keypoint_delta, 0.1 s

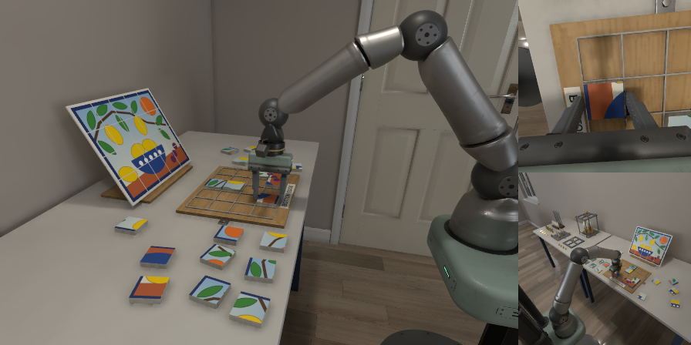R 35 386 765, -3 99 -10, -97 0 23, 60. Base. Camera 415, 1 38 92, 100 -2 0

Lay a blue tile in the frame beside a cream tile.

R500494500508500498492500502 B500500500
